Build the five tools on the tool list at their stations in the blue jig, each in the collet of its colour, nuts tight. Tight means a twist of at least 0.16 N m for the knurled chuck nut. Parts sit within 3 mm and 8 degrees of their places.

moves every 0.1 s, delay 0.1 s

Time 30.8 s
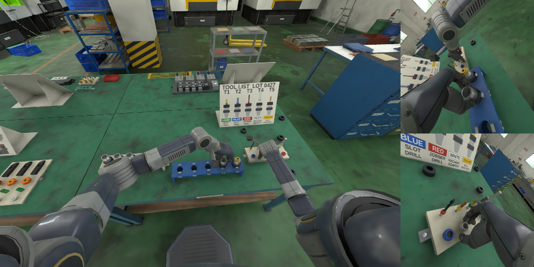C549 R590673356500600501571500571032t515523624i523570626m506570625r490540566l479539560e584622258 L527650334501600500403501475023t515472624i524434625m506435624r490457555l478458551e430604297

Lt503473490i497515495m500511496
Lt503471489i497516495m500512496
Lt504470488
Lt504469488i497517495
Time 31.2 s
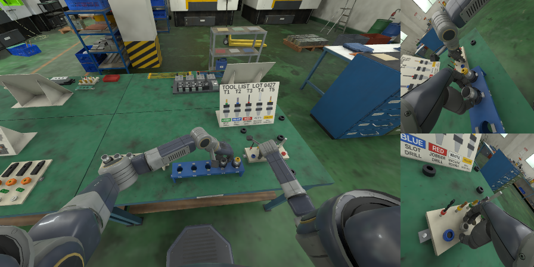C549 R590673356500600501571500571032t515524624i523570626m506570625r490540566l479539560e584622258 L527650334501600500403501475022t515472624i524434625m506435624r490457555l478458551e430604297

R499499500 Lt503470488m500513495
hold
R499499500 Lt503472490i497517495m500512496
hold
Lt502474490i497516495m500511496
R499499500 Lt502475491
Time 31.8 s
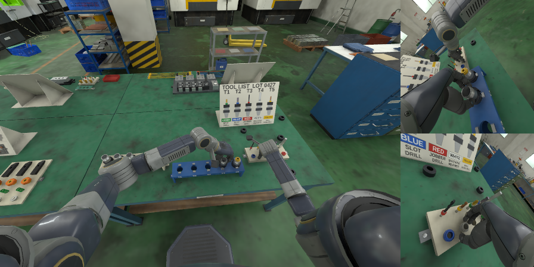C549 R590673356500600501571500571032t515524624i523570626m506570625r490540566l479539560e585622259 L527650334501600501403501475022t516472624i524433625m506435624r490457555l478458551e430604297

Rt500505500i500493500m500495500 Lt502476492i497515496m500510497
hold
Rt500505500i500493499m500495500 Lt502474491i498515495
Rt500504500m500495500
Rt500507498i500495498m500497498r500500499l500500499
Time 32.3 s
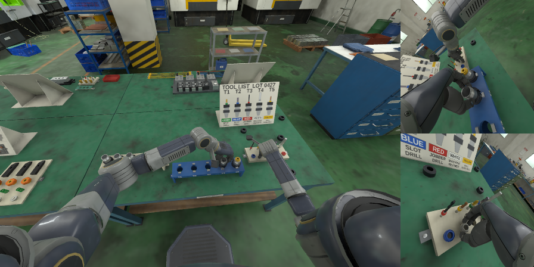C549 R590673356500600501571500571022t515528625i523564626m506565625r490540566l479539560e585622259 L527650334501600500403501475023t516472624i524433625m506435624r490457555l478458551e430604297

Rt501515495i499491497m500494497r500500497l501500497
R499494499t502518494i499490497m500493496 L497507499500496501500
R499483499r500500497 L497505499500491501500t502473490i497516495m500511496
R503473498500498500500t502518494i498489497m500491497r500500497l501500497
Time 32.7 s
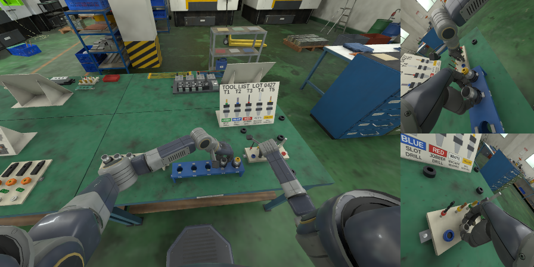C549 R590671356500600500571500571017t515531624i524562625m506564624r490540563l479539557e585622258 L527650334501600501404501471022t515472624i524434625m506435625r490457555l478458551e430604296

R509465495500492500500e515492495 L497505499499504501500
R514459491500487500500t502516495i498490497m499492497r500500497e520488489 L497505499499511501500
R517456489500484500500t502517495r500500497l500500498e522486487 L498505499500513501500
R517458489500482500500e523484488
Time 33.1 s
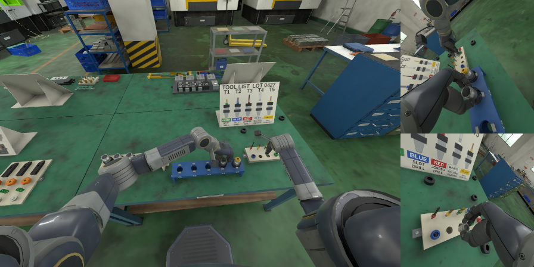C549 R595655353500600501560500580017t515531624i524562625m506563625r490540560l480539554e590619255 L527650334501600500402501478023t516472624i524433625m506435624r490457555l478458551e430604297

R516462490500482500500e523483489 L497505499500496501500
R514470491500485500500t502515496i499491498m500494498r500501498l500501498 L497505499499492501500
R511479493500489500500t501511497i499493498m501495498 L497507499
R506488496500493500500
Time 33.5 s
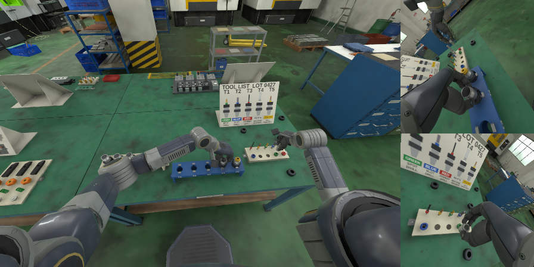C549 R602640349500600501539499592017t515531624i524561625m505563625r491541558l479540552e599612250 L526650334501600500403501475022t515472624i524434625m506435625r490457555l478458551e430604297

R502495498t501510497i498494498m500495498r499501499l500501499 L497507499
Rt501509497i498495498m500496498
Rt501508498m500496499r499501499l500501500
Rr500502499l500501500
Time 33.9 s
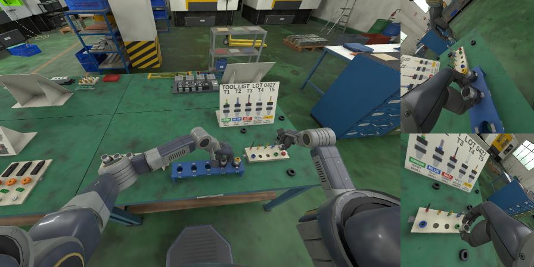C549 R603638349500600501535499594017t515530624i523561625m506564625r490541557l478541551e601610249 L527650334501600500403501475022t515472624i524434625m506435624r490457555l478458551e430604297

Rt502510497
Rt502511497
R499500500
Ri499494498m500495498
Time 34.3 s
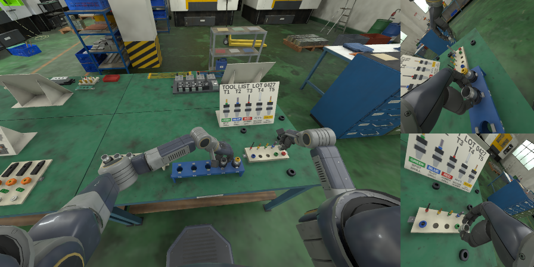C549 R603638349500600501535499594017t516530624i523562625m506564625r490543556l478542551e601610249 L527650334501600500403501475022t515472624i524434625m506435624r490457555l478458551e430604297

R499500500
hold
Lt504473490
hold
L497503499
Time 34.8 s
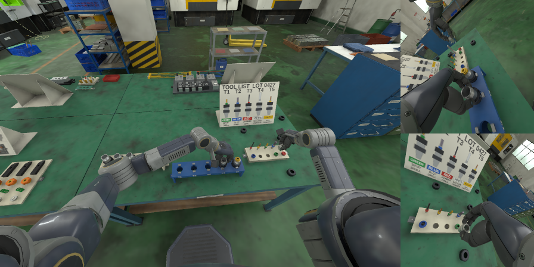C549 R603638349500600501535499594017t516530624i523561625m506563625r490543556l478542551e601611249 L527650334501600500403501475022t515472624i524434625m506435624r490457555l478458551e430604297

L497498498
L498495498500499501500
L500493498
R499498497500500500500 L500492497
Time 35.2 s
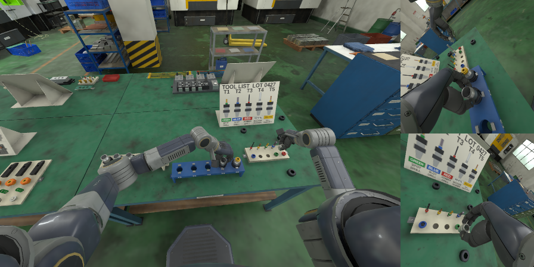C549 R603638348500600501535500594017t516530624i523561625m506563625r490543556l478542551e601610248 L526649333500600500403500474023t515472624i524433625m506435625r490457555l478458551e430603296

Lt503474491m500511496
hold
L499498499
Rt500511497 Lt503476492i497515496m500510497
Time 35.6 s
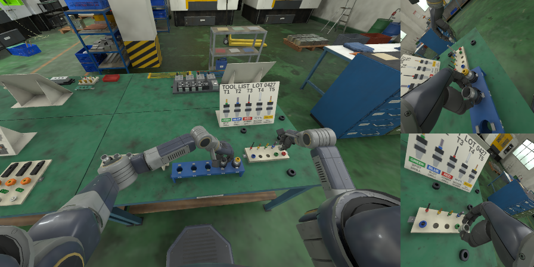C549 R603638348500600501535500594017t516530624i523561625m506563625r490543556l478542551e601611248 L526648333500600500403500474023t516472624i524433625m506435625r490457555l478458551e430603297

L498499500500497497500
L497500500500494495500
L497503499t502478493i498514495m500509496
L498506499t502480494i498513496m500508497e499501499
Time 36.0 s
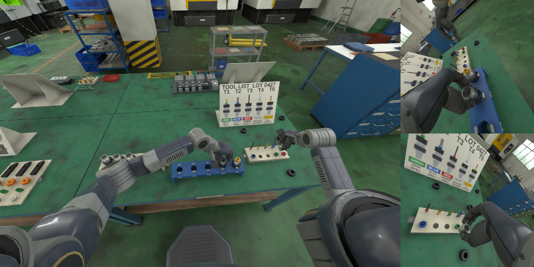C549 R603638348500600500535500594017t515530624i523561625m506564625r490543556l478542551e601610248 L526649333504600500405504469023t516472624i523433626m506435626r490457555l478458551e428605295

L499508499t502481494m500507497
L499507499500499500500i498512496
Lt501480494m500506498
L498505499t501476492i498514495m500507497
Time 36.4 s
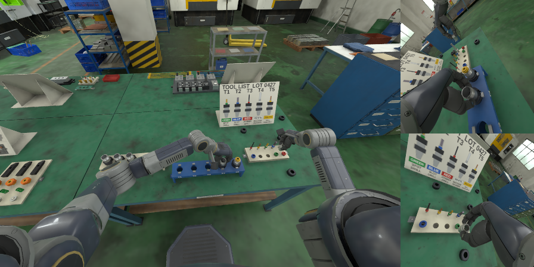C549 R603638348500600501535500594017t515530624i523561625m506564625r490543556l478542551e601611249 L526651334505600500405505469023t516473624i523434625m506436625r490457555l478458551e428606294

Lt502472490i498516495m500510496
Lm500511496
R497498498 L498501499t502478493i498512496m500508497
R487498496500497500500 Lt500493498i499504499m500503499
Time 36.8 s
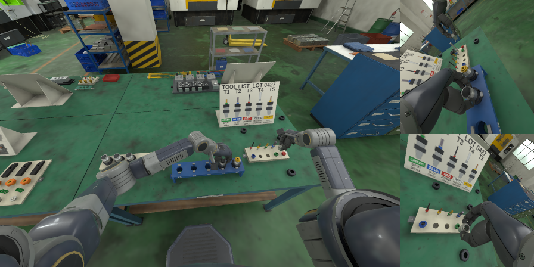C549 R603638348500600500535500594017t515530624i523561625m506564625r490543556l478542551e601610248 L526652334504600500405504469023t516472624i524434625m506435625r490457555l478458551e428606294

R475497494500493500500 L499500499500499500500t500501500i500499500m500499500
R465496493500491500500e497502498 L499500499500498500500t500503500i500498500m500498500
R457495491500490500500e497503499 Lt500503500i500497500m500497500
R451495489500490500500e494505501 L499496499500501502500t500504500i499496500m500496500
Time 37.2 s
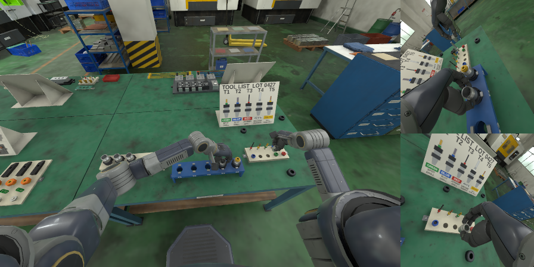C549 R591637346500600501525500597017t515530624i523561625m506564625r490543556l478542551e599612247 L526653334504600500406504467028t516475624i524431625m506433625r490457555l478458551e428607293

R447495488500489500500t501512497e493506504 L499490498500502504500t500509500i499490500m500490500r500502504l500502504
R446495488500489500500t501514496i499493498m500494497e493505507 L500485499i500492500l500501503
R446496488499490500500t502516495i499492498m500493497e493506512 L497482499500500501500i500496500r500502507l501502506
R446497488499489500500t502516495m500492497e493505514 L484477499500495501500r500500504l500500503
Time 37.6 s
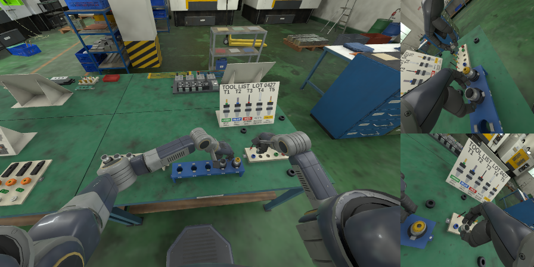C549 R568636341500600501508499600017t515531624i523561625m506564625r490543556l478542551e596615248 L526648334501600500405501468045t515483624i523422625m506424625r490459559l478459554e429604296

R445498488500489501500e493505515 L469475500500489500500i500501500r500500503l500500503
R445498488500489500500e492505518 L455483502500484500500r500500502l500500502
R446500487500489500500t501509497i499495498m500495498e490505521 L446493502500481500500r500500502
R451502489500490501500e490504518 L443497502500481500500r500500502
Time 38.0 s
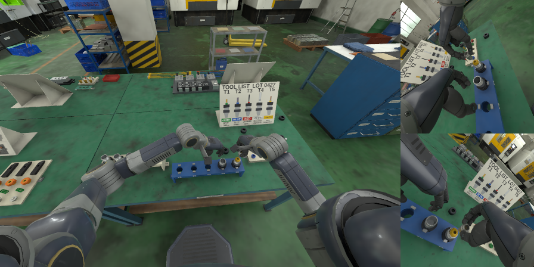C549 R543635336500600500491500600017t516531624i524561625m506564625r490543556l478542551e593617255 L510640335500600500413500451046t516484624i523423625m506423625r490459563l478460557e420604293

R459505490500490501500t501509498i499496499e491503516 L443498502500481501500r500500502l500500501
R471508493500492500500e493503509 L444498502500481501500
R483509496500495500500t501512497i499495499 L444498502499481501500r500501501
R492505497t501511497 L444497502499481501500l501501501e481506467
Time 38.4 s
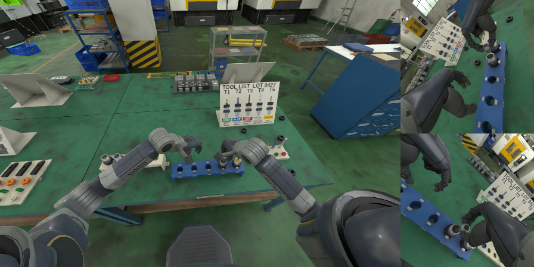C549 R528638333500600500478500598017t516530624i524561625m506564625r490543556l478542551e590619262 L485639336500600501431501427046t516484624i523423625m506423625r490459565l478460559e406610277

L444498502500481500500e483505468
Rt501509497 L443498502500481500500
Ri499495498m500496498 L443498503499481501500
Rt500508498 L444498503499481501500
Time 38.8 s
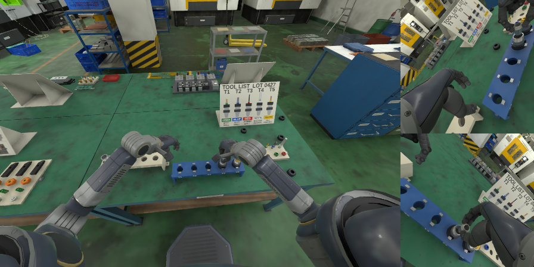C549 R527639333500600500477500597017t516530624i524561626m506564625r490543556l478542551e589619262 L460637338501600500456501410046t516484624i523423625m506423625r490460566l479461559e399613262

Ri499496499m500496499 L444498503500481501500e494501476
Rt501511497i499495498 L444499502500481501500e494500478
Rt501513496m499495498 L444500502500481500500e496500481
Rt501511497 L444501502500481500500e497500485
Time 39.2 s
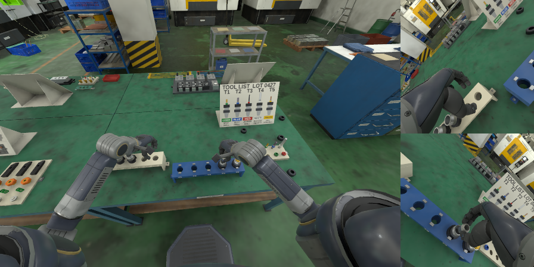C549 R527639333499600500477500597017t515530624i524561625m507564625r490543556l478542551e589619262 L435637340500600500484500401046t516484624i523423625m506423625r490460566l479461559e396614250

L445502503500481501500e498500489
Rt501511497i499494499m500494498 L451504502500481501500e499500492
L458505502500481501500
Rt501512496i499494498 L470507501500486501500
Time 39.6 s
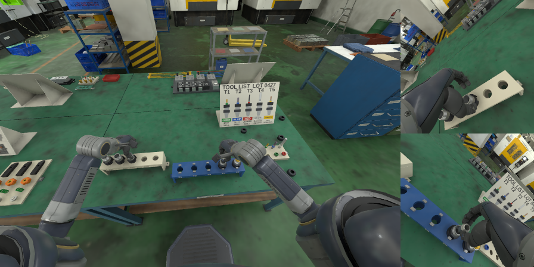C549 R527639333500600500477500597017t516531624i524561625m506564625r490543556l478542551e589619262 L412639341500600500514500401046t516484624i523423625m506423625r490460566l479461559e396614244

Rt501512497 L481508500500491500500
Rt501511497 L491505499500495500500
Rt501510497
Ri499495499
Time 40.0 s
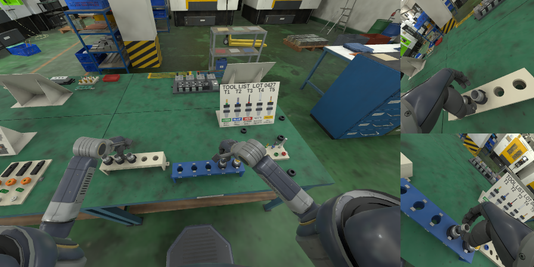C549 R527639333500600500477500597017t516531624i524561625m506564625r490543556l478542551e589619262 L404641342500600500526500403046t516484624i523423625m506423625r490460566l479461559e397615243

Rm500495498
hold
hold
R501500499 L502500500
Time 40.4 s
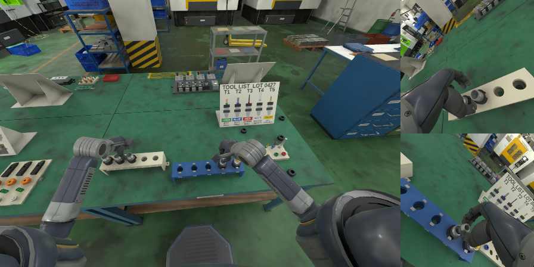C549 R527639333500600500477500597017t516531624i524561625m506564625r490543556l478542551e589619262 L404641342500600500526500403046t516484624i523423625m506423625r490460566l479461559e397616243

hold
R501499499t501509497 L501499499
Rt501509498
hold
hold
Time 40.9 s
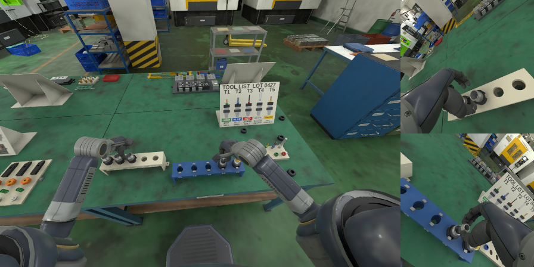C549 R527639333500600500477500597017t516531624i524561625m506564625r490543556l478542551e589619261 L404642342500600500526500403046t516484624i523423625m506423625r490460566l479461559e397616243

R500505499 L501508499t500497500i500501500m500501500
R499510498 L501516499t500486498i500507499m500506498r500500498l500500499
R499512498 L501518499t500496500i500502500m500502500r500499500l500500501
R500512499 L500517499t501486498i500507499m500507499r500499498l500500499e506504495
